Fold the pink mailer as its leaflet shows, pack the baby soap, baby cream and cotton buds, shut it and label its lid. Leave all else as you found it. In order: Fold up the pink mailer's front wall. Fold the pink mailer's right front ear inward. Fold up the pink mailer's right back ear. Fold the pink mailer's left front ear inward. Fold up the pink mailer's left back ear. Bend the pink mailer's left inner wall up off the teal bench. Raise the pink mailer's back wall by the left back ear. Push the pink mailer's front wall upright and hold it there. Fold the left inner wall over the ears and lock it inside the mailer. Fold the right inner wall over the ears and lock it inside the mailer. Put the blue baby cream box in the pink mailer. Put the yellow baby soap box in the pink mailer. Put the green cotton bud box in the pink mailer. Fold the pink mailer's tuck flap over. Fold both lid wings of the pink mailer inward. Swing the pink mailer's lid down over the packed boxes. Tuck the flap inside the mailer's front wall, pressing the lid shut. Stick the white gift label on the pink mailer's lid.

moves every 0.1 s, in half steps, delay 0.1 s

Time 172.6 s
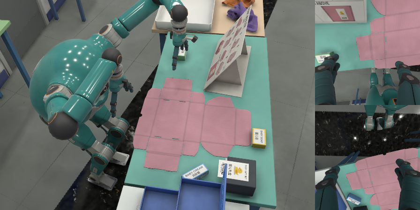C548 R448737470500600501536500593126t500425646i512574647m488574647e412694406 L511737539499600500464500407126t500575645i512426647m488426647e490696607

hold
R500496500 L500496500
R500486500e513506499 L500486500e509506499
R498472501499500498500e521502496 L497472499e514504496
R500462500e518490498 L500462500e512492497
R500454500e515480502 L500452500499500498500e508482495
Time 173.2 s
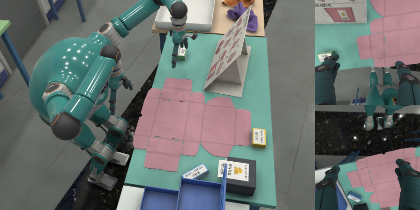C548 R448732470501600500536500593126t500425646i512574647m488574647e414694406 L511733539499600500464500407126t500575645i512426647m488426647e492696607

R500444500e513474506 L497442499e505476492
R500452500e508474505 L498452501e503474493
R497460499499500498500e504472502 L500460500e500472496
R500458500e502468503 L500458500e498468497
R498456501e500466504 L497456499e498466497
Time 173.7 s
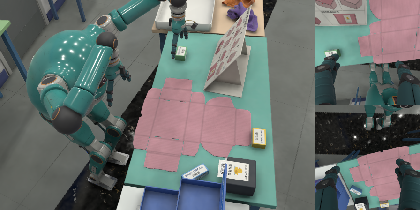C548 R448719470501600500536500593126t500425646i512574647m488574647e416688407 L510719539500600500464500407126t500575645i512426647m488426647e493689605

R498458501e498464504 L498458501e496464498
R500458500e495462503 L500458500499500498500e494462499
R500456500e493460504 L500454500e492458498
R498456501e492458505 L500454500e489456497
R498454501499500498500e488458507 L497456499e489456497
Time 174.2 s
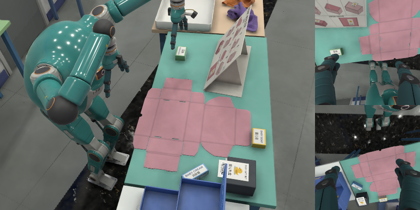C548 R448706470501600500536499593126t500425646i512574647m488574647e416677408 L510706539501600499464500407126t500575645i512426647m488426647e491679604

R500456500e490462506 L500458500e488460496
R500468500e490474506 L500470500e490470495
R502476499501500502500e488476507 L502478499501500502500e487474494
R503478498e482474509 L503480498e482470494
R505494497501500502500e494494506 L503496498501500502500e490490492
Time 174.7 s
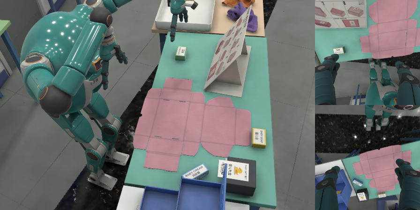C548 R448696470502600500536499593126t500425646i512574647m488574647e413668410 L510696539501600499463500407126t500575645i512426647m488426647e488669603

R506506499502500503500e507512503 L504510500502500503500e503508493
L504510500
hold
hold
hold
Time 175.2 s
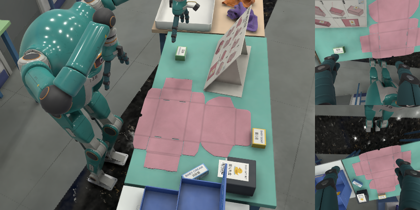C548 R449697470500600501536499593126t500425646i512574647m488574647e412668411 L511697538499600500463500407126t500575645i512426647m488426647e487668602

B499499501
B498495504
B496488509
B493481514
B490476519
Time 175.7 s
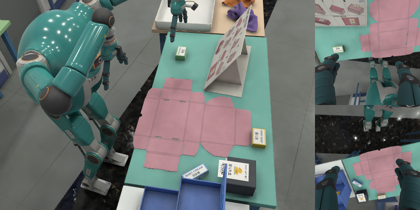C548 R448697469500600501534499594126t500425646i512574647m488574647e412668409 L509698539499600500465500406126t500575645i512426647m488426647e485668601

R495498496 B489471522
B488468525
B488467526
B488467526
B488468525
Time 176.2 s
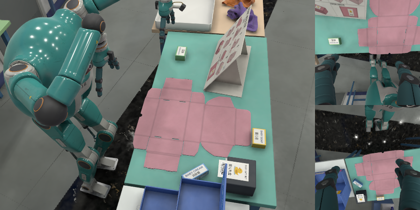C548 R441697461500600501526499597126t500425646i512574647m488574647e412668399 L496697536499600500474500403126t500575645i512426647m488426647e467668597

B489471522
B491476519
B493482515
B495488510
hold
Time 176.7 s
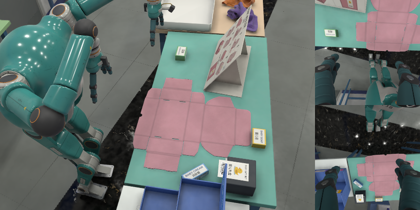C548 R436697455500600501518499598126t500425646i512574647m488574647e412668391 L485697534499600500481500402126t500575645i512426647m488426647e452668592

hold
hold
hold
hold
hold
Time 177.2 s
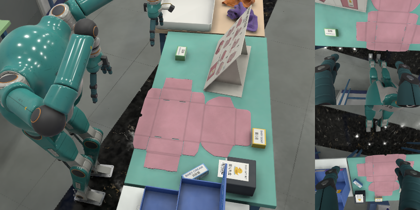C548 R437697455500600501518499598126t500425646i512574647m488574647e412668390 L485697534499600500481500402126t500575645i512426647m488426647e450668592

hold
hold
Lt500501500i500499500m500499500
Lt500507497i500493497m500493497
Lt500516490i500483491m500483491
Lt500522483i500477485m500477485
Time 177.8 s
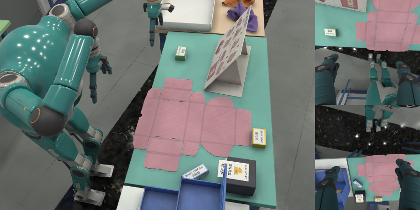C548 R436697455500600501518499598126t500425646i512574647m488574647e412668390 L485697534499600500481500402126t500577645i512424646m488424646e450668592

Lt500521483i500479485m500479485
Lt500512489
hold
hold
hold
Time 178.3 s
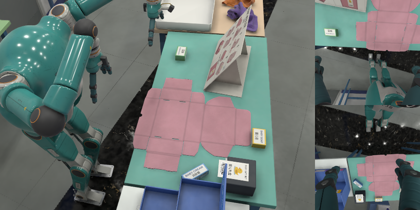C548 R436696455500600501518499598126t500425646i512574647m488574647e412668390 L485697534499600500481500402126t500601626i512398629m488398629e450668592

Rt500499499i500501499m500501499
Rt500493496i500508496m500508496
Rt500483490i500518491m500518491
Rt500477484i500524486m500524486
Rt500480484i500521485m500521485
Ri500512490m500512490
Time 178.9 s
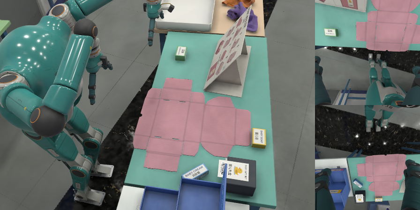C548 R436696455500600501518499598126t500406633i512594636m488594636e412668390 L485697534499600500481500402126t500602626i512398629m488398629e450668592

hold
hold
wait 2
L499502498498500501500
L497504492495500503500
L493508485492502505500
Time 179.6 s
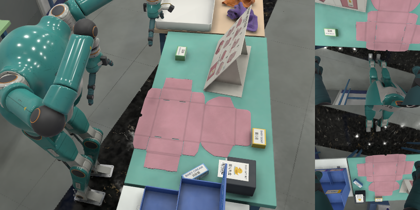C548 R436696455500600501518499598126t500398626i512602629m488602629e412668390 L485697534499600500481500402126t500602626i512398629m488398629e450668592

L492512479488502507500e499506506
L489514474484502508500e499504506
L484514467479502511500e498508508
L480514461476502515500e500512507
L478514457473500517500e501514509
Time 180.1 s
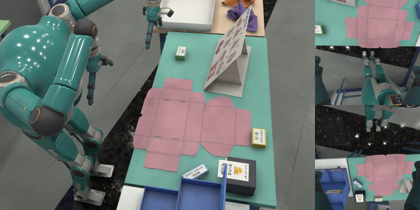C548 R436696455500600501518499598126t500398626i512602629m488602629e412668390 L482700527491599487480485403126t500602626i512398629m488398629e450670593

L476510451467498518500e500516512
L474504448464496522500e499518513
L472498444461494524500e499518513
L476492442458492526500e498522515
L478484443455488530500e498524515
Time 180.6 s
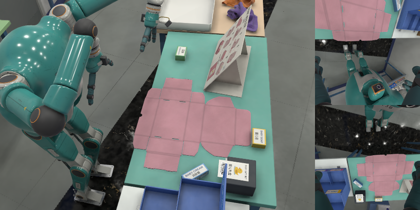C548 R436696455500600501518499598126t500398626i512602629m488602629e412668390 L475702512474586457489453412126t500602626i512398629m488398629e450674596

L483474442456482535500e496524517
L491466444453476539500e494524518
L506462449453472541500e494526518
L521456458454468543500e493526519
L536456468456462546500e492528521
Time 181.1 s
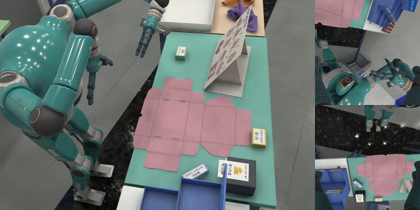C548 R436696455500600501518499598126t500398626i512602629m488602629e412668390 L471693496463548421524423442126t500602626i512398629m488398629e449680600

L554458478456456551500e490528522
L575468491461452555500e489530521
L593480506465448557500e489528521
L606500519468444562500e488528522
L613528533475440565500e488530522
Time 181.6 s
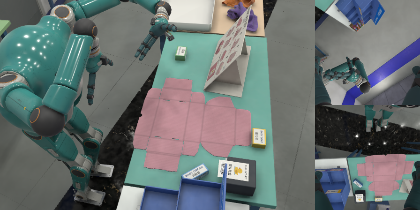C548 R436696455500600501518499598126t500398626i512602629m488602629e412668390 L489682491492501400576435493126t500602626i512398629m488398629e447688605

L613546545483440563500e485526521
L602570547491442557500e490528514
L585586541499446548500e494526509
L559596527512454538500
L534598509527464528500e505526492
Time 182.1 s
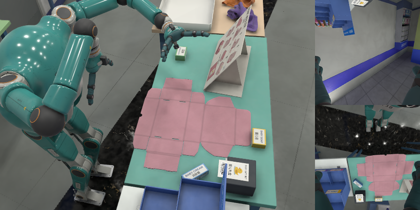C548 R436696455500600501518499598126t500398626i512602629m488602629e412668390 L519697502547498412587485547126t500602626i512398629m488398629e444695610

L514582496534474521500e510524482
L500570481539484518500e518520472
L497546473538490516500e525512461
L498522466536492515500e530506453
L498498463532494513500e532500445
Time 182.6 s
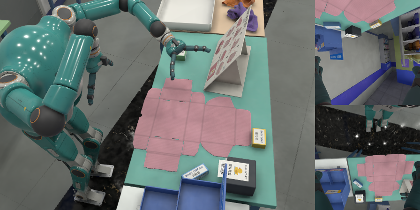C548 R436697455500600501518499598126t500398626i512602629m488602629e412668390 L524720500562534429578484561126t500602626i512398629m488398629e448701604

L494490464530496514500e531498440
L488480465528498515500e527492438
L477480467528500515500e526490436
L468482468528504518500e523488439
L461484472528506518500e520488438
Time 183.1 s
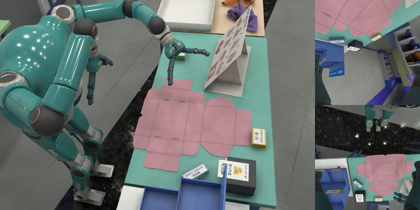C548 R436696455500600501518499598126t500398626i512602629m488602629e412668390 L520717491557560444579478557126t500602626i512398629m488398629e455700588

L455480476528508518500e517486440
L452488483527508521500e513486442
L453500492528504525500e511484446
L456516509528494534500e508480453
L473548536526474545500e504480469
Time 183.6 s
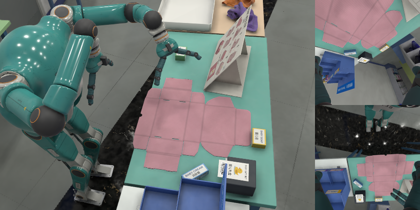C548 R436696455500600501518499598126t500398626i512602629m488602629e412668390 L508714486540582460587481546126t500602626i512398629m488398629e460696572

L497568559521454546500e502482492
L514570567517444539500e500486504
L519564568512444530500e500490512
L520550566509448522500e498490515
L515544561510452520500e499492513
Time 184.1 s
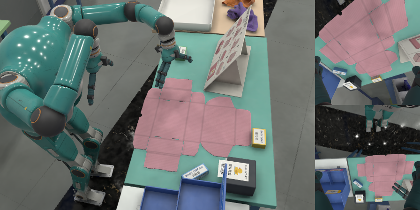C548 R437697455500600501518499598126t500398626i512602629m488602629e412668390 L506731501515598486565501576126t500602626i512398629m488398629e460692570

L513538555509456518500e499494510
L512532549508462514500e498496508
L509522541506468510500e496494509
L505518535504474507500e498496508
L505516527505480504500e499498506
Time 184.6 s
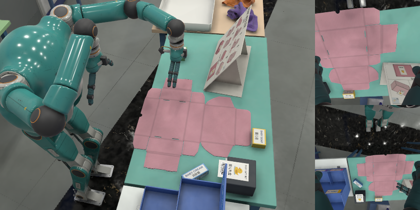C548 R436696455500600501518499598126t500398626i512602629m488602629e412668390 L509740516503600497530502595126t500602626i512398629m488398629e460690573

L503510520505486504500e499498503
L502504511
L502502503500498500500
L500500500
hold
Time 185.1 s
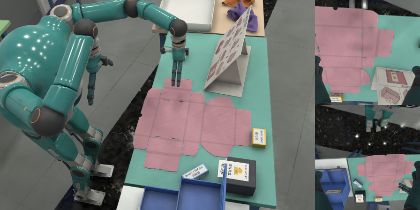C548 R436696455500600501518499598126t500398626i512602629m488602629e412668390 L510743520500600500519500598126t500602626i512398629m488398629e459690574

hold
R504510502502506499500t500504504i500495503m500495503 L500510496
R508520505505514497500t500512510i500487508m500487508e486494490 L499520491
R513536509508526495500t500512510i500487508m500487508e479496482 L497538483
R519550512514536492500t500513510i500488508m500488508e483510480 L496552474
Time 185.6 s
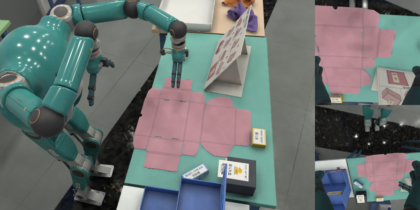C548 R437699455501600502523497597126t500402630i512596633m488596633e411668389 L510745519500600500519500598126t500602626i512398629m488398629e459692574

R524566516517546489500t500513509i500488508m500488508 L494568468
R528576518519552488500t500513508i500488508m500488508 L493576467501500502500
R528576518519554486500t500512507i500488507m500488507e494544483 L494566468
R528578518519556486500t500510504i500488504m500488504e498548485 L495560473
R527578521519556486500t500508502i500488502m500488502 L494542480
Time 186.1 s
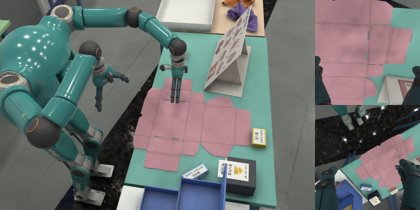C548 R444717460515598514561480577126t500422644i512578645m488578645e408675384 L508763511499600501519499598126t500602626i512398629m488398629e460701567

R527578521520556487500t500506500i500488500m500488500 L497528488
R529576520520554487500t500504500i500488500m500488500
R529576520518554487500t500505500i500488500m500488500
R529576520518556487500t500510500i500488500m500488500 L500500500
R529576520519556486500t500510500i500488500m500488500
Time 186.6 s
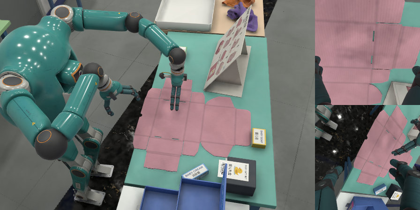C548 R452738465535592517586461532108t500433646i512558647m488558647e410688383 L508769508500600501519500598126t500602626i512398629m488398629e460704564

R525570517518550487500t500509499i500488500m500488500
R521558515514542489500t500508499i500488500m500488500
R516540511512530493500t500508500i500488500m500488500
R511524507507520496500t500509500i500488500m500488500
R506512501502510496500t500510500i500488500m500488500
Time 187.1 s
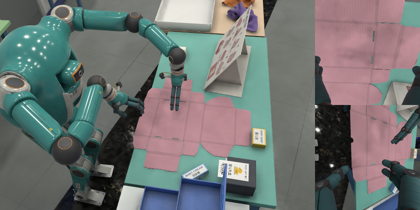C548 R459755470550586512586451488075t500447645i512540647m488540647e415705389 L508769508500600500519500598126t500602626i512398629m488398629e460704564

R500504500t500511500i500488500m500488500
Rt500510500i500488500m500488500
Rt500512500i500495500m500495500
Rt500512500i500495500m500495500
Rt500512500
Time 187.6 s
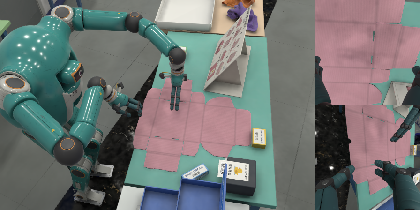C548 R459757470552585511585450483043t500463646i512523647m488523647e416707390 L508769508500600500519500598126t500602626i512398629m488398629e460704564

Rt500506500i500499500m500499500
Rt500503499i500496499m500496499
Rt500504499i500495499m500495499
Rt500502500i500499500m500499500 L500504500
Rt500504501 L500512500
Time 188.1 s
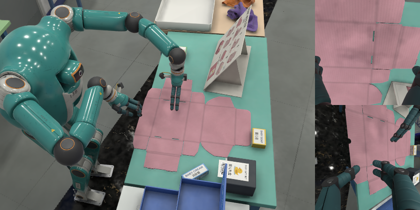C548 R459757470552585511585450484027t500474645i512519646m488519646e416707390 L508769508500600500519500598126t500602626i512398629m488398629e460704564

Rt500506499i500497499m500497499 L500522500
Rt500502500i500502500m500502500 L499530498
L497540499
L499546498
L499544498
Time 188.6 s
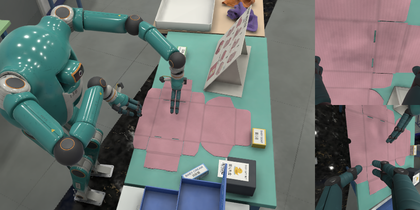C548 R459757470552585511585450484023t500479645i512519646m488519646e416707390 L508776508500600500519500598126t500602626i512398629m488398629e459708563

L499538498e496512493
L499526498
L499516498
L500510500
hold
